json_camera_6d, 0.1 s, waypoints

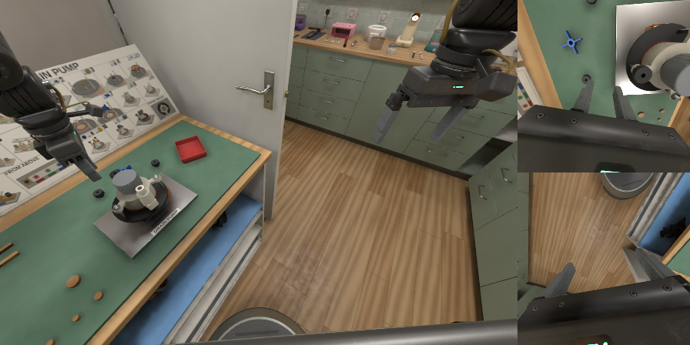R 296 -74 386, 0 67 74, -100 4 -4, 110. L -426 -3 499, 0 67 74, 66 56 -50, 36. Camera 1361, 0 -67 -74
{"right": {"position": [0.296, -0.074, 0.386], "rotation": [0.058, 0.740, -0.670, -0.998, 0.043, -0.039], "gripper": 0.110}, "left": {"position": [-0.426, -0.003, 0.499], "rotation": [0.754, -0.486, 0.442, 0.657, 0.561, -0.504], "gripper": 0.036}}

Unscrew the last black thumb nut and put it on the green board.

{"right": {"position": [0.296, -0.074, 0.386], "rotation": [0.055, 0.740, -0.670, -0.998, 0.041, -0.037], "gripper": 0.110}, "left": {"position": [-0.413, -0.010, 0.490], "rotation": [0.908, -0.312, 0.281, 0.420, 0.675, -0.607], "gripper": 0.036}}
